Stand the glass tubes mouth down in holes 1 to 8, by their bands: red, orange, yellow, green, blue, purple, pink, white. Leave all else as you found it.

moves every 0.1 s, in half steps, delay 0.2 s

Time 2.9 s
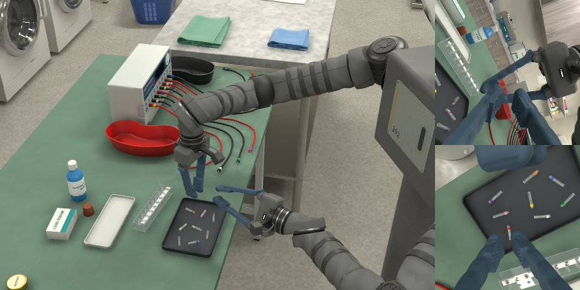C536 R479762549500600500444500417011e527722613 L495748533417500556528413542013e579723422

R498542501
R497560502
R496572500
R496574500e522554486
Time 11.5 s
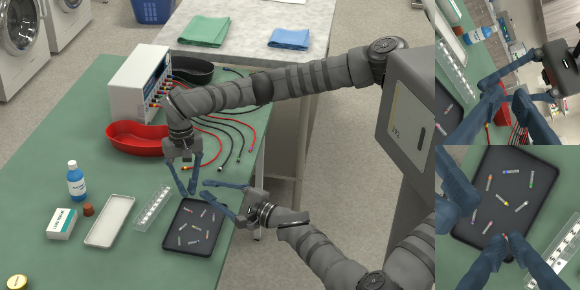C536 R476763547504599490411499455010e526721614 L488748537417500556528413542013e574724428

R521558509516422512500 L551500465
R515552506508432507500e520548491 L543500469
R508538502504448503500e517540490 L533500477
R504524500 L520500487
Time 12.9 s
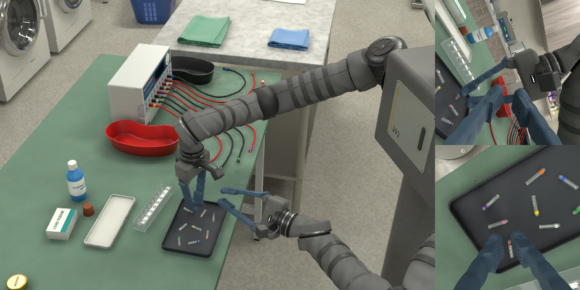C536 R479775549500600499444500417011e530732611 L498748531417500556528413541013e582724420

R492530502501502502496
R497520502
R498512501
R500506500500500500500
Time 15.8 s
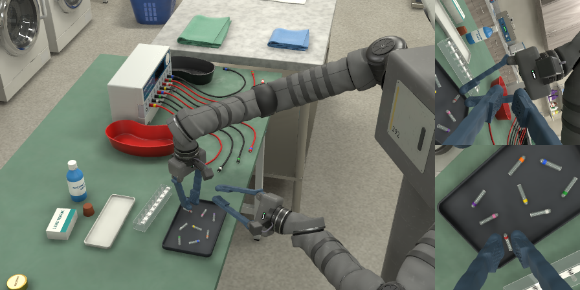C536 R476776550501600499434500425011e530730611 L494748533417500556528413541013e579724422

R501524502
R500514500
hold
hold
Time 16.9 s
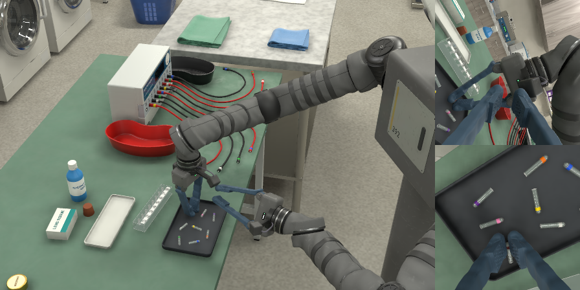C536 R476781550500600500442500418004e531733611 L494748533417500556528413541013e578724423

R492422493494546494500e476446502 L468500520
R487418489487574489500e475440505 L465500524
R484416484477600483500e482446517 L465498524
R482416480466614480500 L465500524
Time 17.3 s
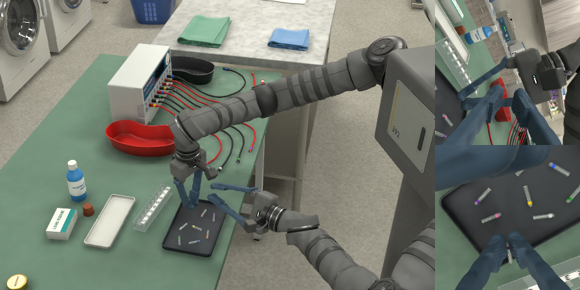C536 R476771549501600498431499428004e528726612 L490748536417500556528413541013e575724426

R479414475457622485500 L465500524
R477414471451624491500 L464500525
R480416468452624499500 L464500525
R482422467453618506500e526520563 L467500523e476494531
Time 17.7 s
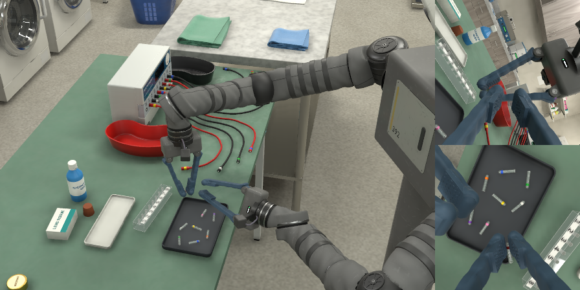C536 R473757546502597478401499483004e527720619 L484748540417500556528413541013e572724431

R491438468462598510500 L472500520
R502458471471572509500 L480500513
R506478483482544508500
L495500503
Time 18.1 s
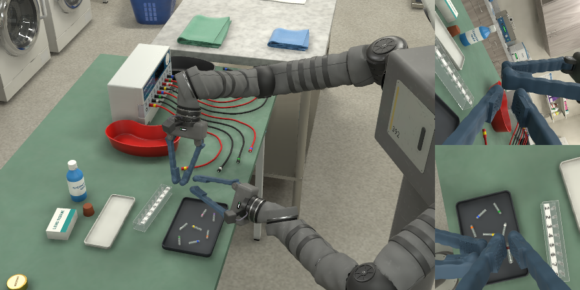C536 R470745540477589460412499548004e530722627 L478748544417500556528413541013e568724435

hold
L498500501
hold
hold
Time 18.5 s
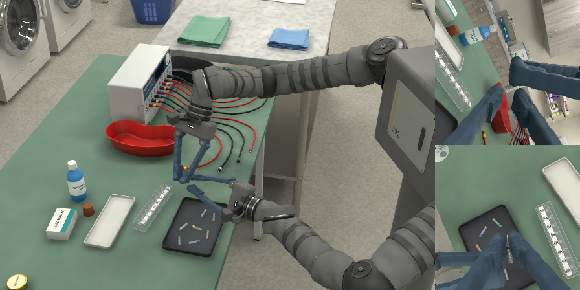C536 R471744539471586459417500556004e531724629 L478748544417500556528413541013e568724436

L497500502
L494500506
L487500510
L482498512
L482498512
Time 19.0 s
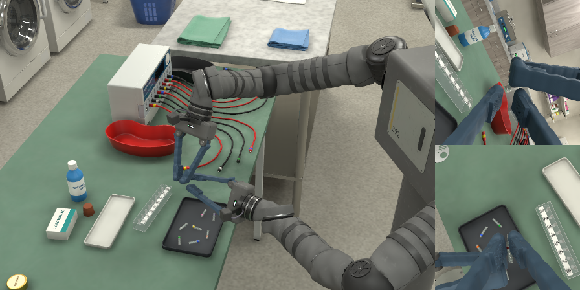C536 R471744539471586459417500556004e531724629 L477748545417500556528413541013e567724437

L485498511
hold
hold
hold
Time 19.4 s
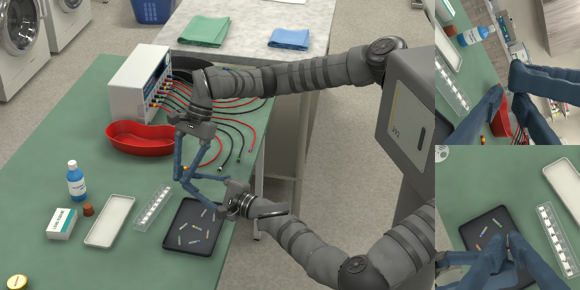C536 R471744539471587459417500556004e531724629 L474748547417500556528413541013e566724439

L500500500500500500494
hold
hold
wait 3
L500500500500500500497
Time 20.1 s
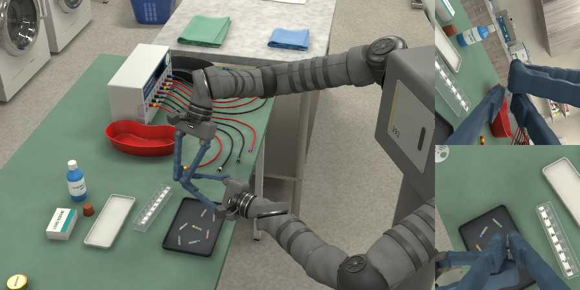C536 R471744539472586459417500556004e531724629 L474748547417500556528413541005e566724439

hold
hold
hold
R500500500500500500506
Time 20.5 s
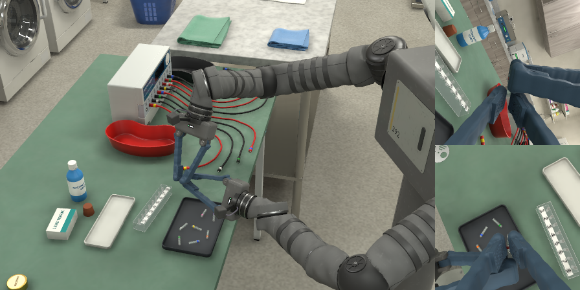C536 R471744539471586459417500556003e531724629 L474748547417500556528413541004e566724439

hold
hold
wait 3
L499502498494500506500
L498506497480500513500
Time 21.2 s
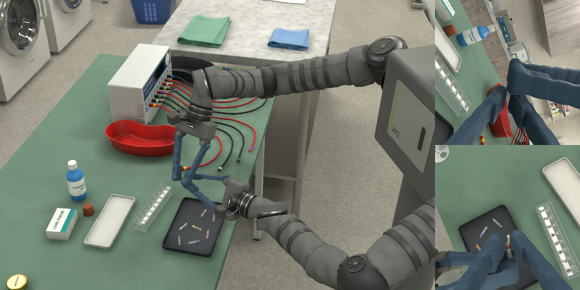C536 R471744539471586459417500556012e531724629 L474748547417500556528413541004e566724439

L494510494457500531500
L492514490429500549500e475448509
L489516485407500563500e470432512
L487514480396500572500e468422516
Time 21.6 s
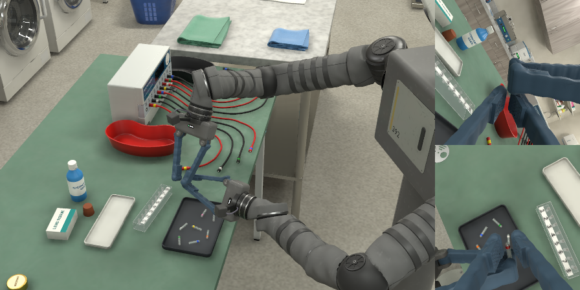C536 R471744539471586459417500556012e531724629 L474749546417500556536423553004e564720440

L487510480404500565500e471428518
L488506482422500553500e477442517
R500500500500500500495 L490502487447500536500
hold
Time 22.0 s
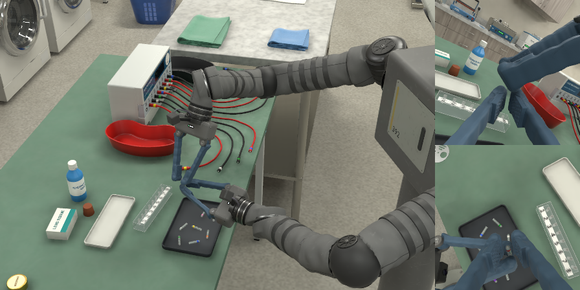C536 R471744539471587459417500556012e531724629 L472751543417500556555479581004e560709442

hold
hold
L499500498
hold
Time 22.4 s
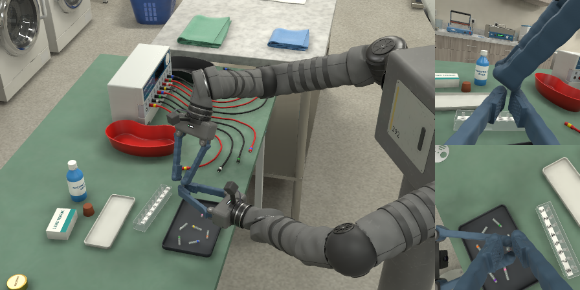C536 R471744539471587459417500556005e531724629 L471751542418500557557500582004e559707443

L499500498500500500507
hold
hold
R500500500 L500500500
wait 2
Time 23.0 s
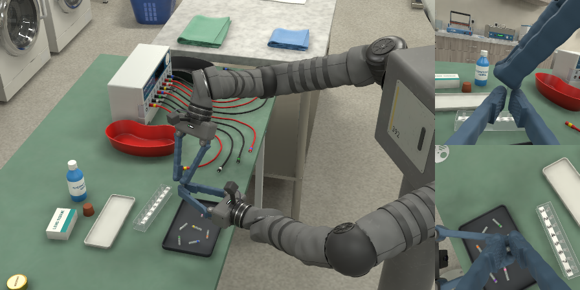C536 R471744539471586459417500556005e531724629 L471751542418500557557500582013e559707443

R493500504 L503500498
R482502508 L512500493
R459510513 L525500484
R436520513500496500500 L542498477
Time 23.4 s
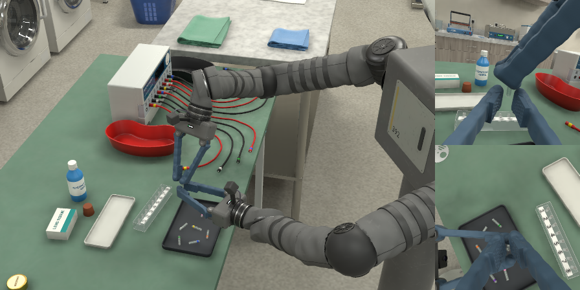C536 R469744540472587459417500556005e531724629 L472751541418500557557500582013e559707443

R415534508500492500500 L554494474
R406546500500488500500 L563488481e520488462
R407556490500486500500 L556484494
R411564483501484502500 L539484508
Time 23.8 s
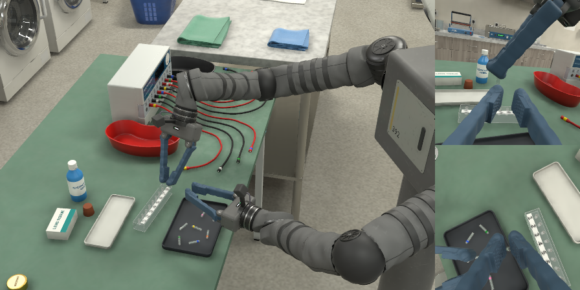C536 R456750541475587457415501552005e530724624 L481750538417500556556500583013e562706437

R419572481499482503500 L521488513
R429580480499482503500
R446580485499484503500
R465568487501488502500 L501498502
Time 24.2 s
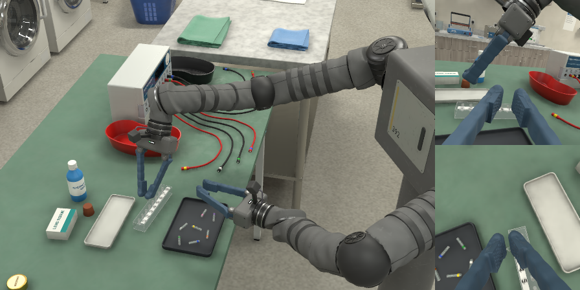C536 R443761538479587455410501543005e527724611 L484748540417500556556500583013e562705435

R482548492502492503500
hold
hold
hold
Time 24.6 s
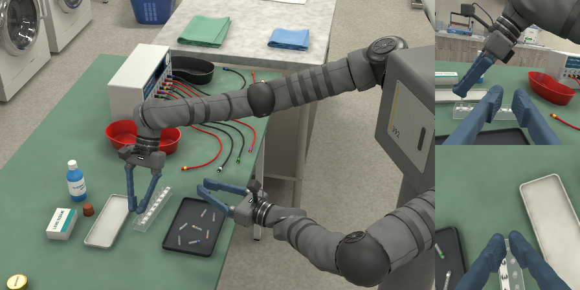C536 R440769537481587454408500539005e526724604 L484748540418500557557500582013e562705436

R500502500
hold
hold
hold
hold
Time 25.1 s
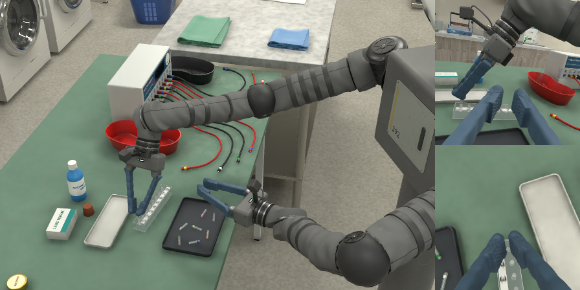C536 R440769537480587454408500539005e526725605 L484748540418500557557500582013e562705436

R500504500
R500506500
R500510500
R500510500
R500512500
R500512500
